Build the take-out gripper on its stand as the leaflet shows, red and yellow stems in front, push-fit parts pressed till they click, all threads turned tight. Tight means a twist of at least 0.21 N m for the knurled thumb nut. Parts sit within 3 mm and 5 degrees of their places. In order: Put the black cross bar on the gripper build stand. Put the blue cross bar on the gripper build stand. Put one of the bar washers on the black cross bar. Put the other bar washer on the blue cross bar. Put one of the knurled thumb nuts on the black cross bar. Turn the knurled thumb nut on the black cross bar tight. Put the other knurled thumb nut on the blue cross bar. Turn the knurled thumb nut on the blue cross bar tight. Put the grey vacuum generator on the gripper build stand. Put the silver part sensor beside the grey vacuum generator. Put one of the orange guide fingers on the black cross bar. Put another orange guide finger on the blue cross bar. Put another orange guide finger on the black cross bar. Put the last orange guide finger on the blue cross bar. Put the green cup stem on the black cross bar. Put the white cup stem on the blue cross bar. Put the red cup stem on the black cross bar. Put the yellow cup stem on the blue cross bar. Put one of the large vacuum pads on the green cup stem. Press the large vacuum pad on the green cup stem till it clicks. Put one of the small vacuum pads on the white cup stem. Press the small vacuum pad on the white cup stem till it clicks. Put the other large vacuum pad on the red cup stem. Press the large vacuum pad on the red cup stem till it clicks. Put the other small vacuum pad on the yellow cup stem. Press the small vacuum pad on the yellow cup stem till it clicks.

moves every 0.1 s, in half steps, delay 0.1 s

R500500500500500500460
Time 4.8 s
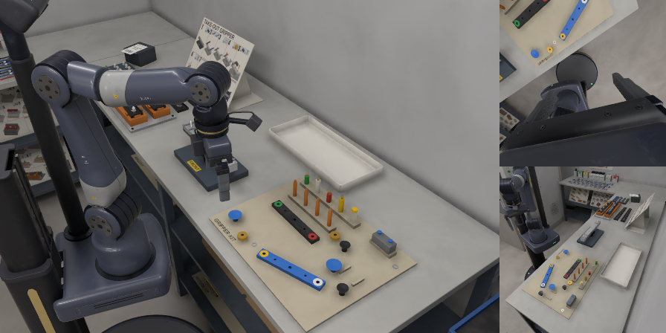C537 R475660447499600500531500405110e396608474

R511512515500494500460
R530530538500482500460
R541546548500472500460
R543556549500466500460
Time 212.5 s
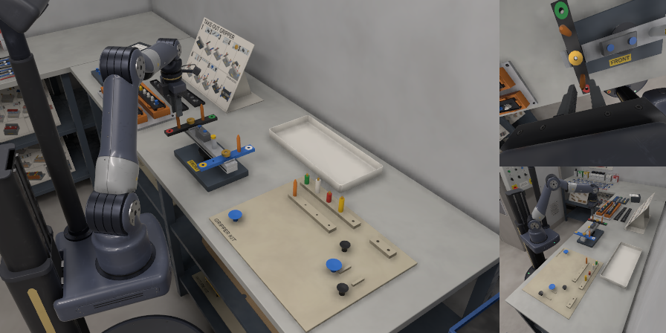C537 R428704602501600500554500416026e414624522

R549456463
R566468451
R578480443
R582488440
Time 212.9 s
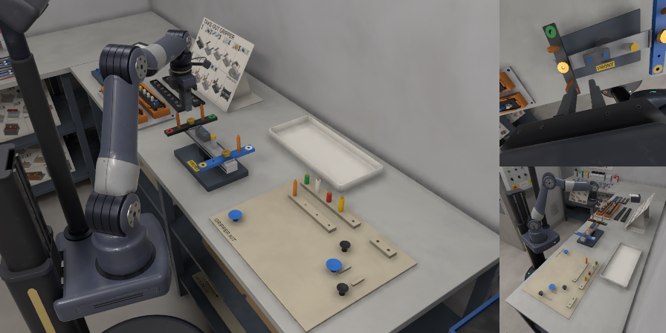C537 R440695594501600500554500416026e417620515

R584494438
R582498440
R582498440
R584498438
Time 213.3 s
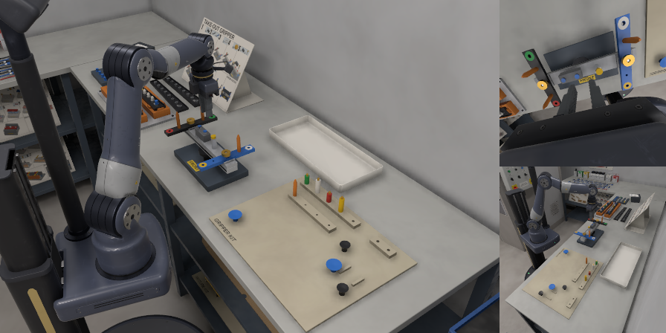C537 R458694581500600500554500416026e422617508

R584498438
R582498440
R582498438
R582498438
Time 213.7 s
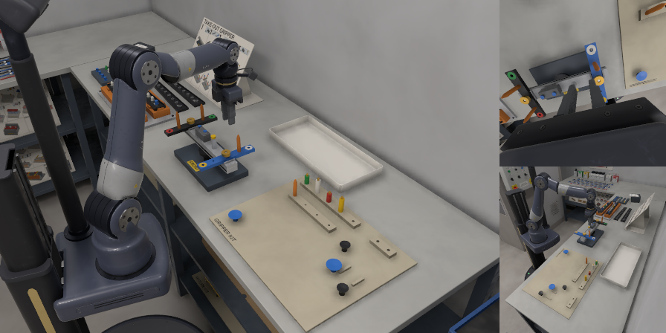C537 R477694568500600500554500416026e428616502

R584498438
R584498438
R582500438
R582502438
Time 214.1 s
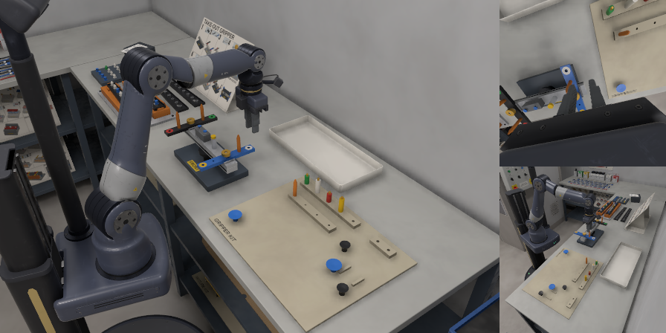C537 R495693555500600500554500416026e434617499

R582506438
R579516441
R576532444
R568552447
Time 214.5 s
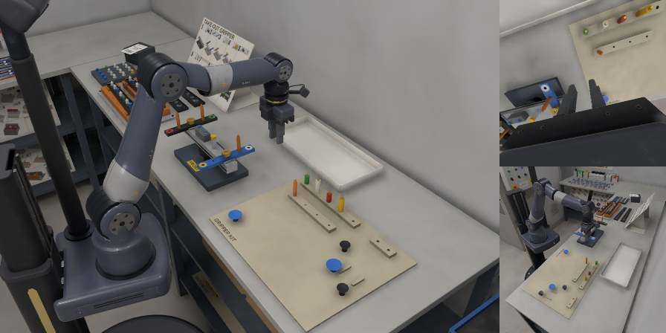C537 R513696542500600500554500416026e443620497

R555568457
R540580470
R525582480
R511572489
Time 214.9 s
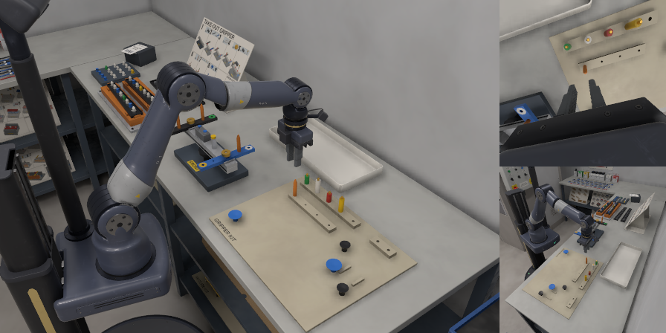C537 R525712534500600500554500416026e454626496

R502552494
R499524497501502498500
R499506497
hold
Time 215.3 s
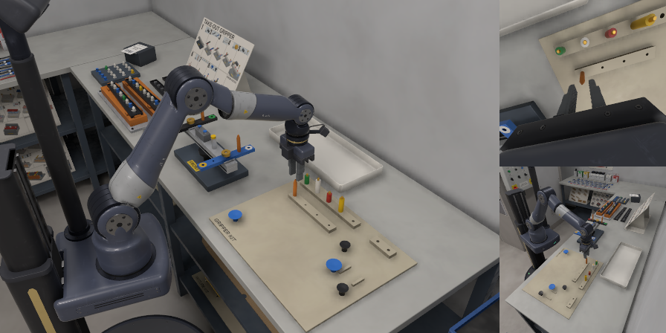C537 R526722533500600500554500416026e458629498

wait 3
R496498499
hold
hold
R498504499
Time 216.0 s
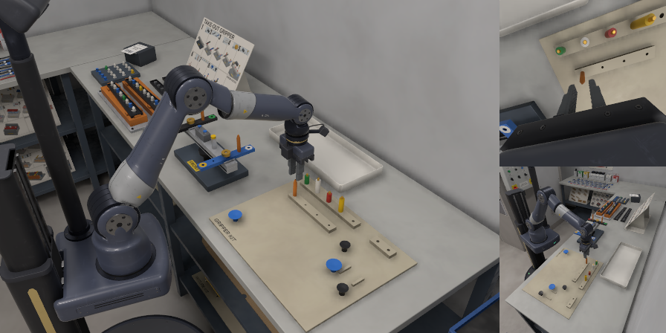C537 R526722533500600500554500416026e457629498

R498528499
R498552499
R498556499
R498546499
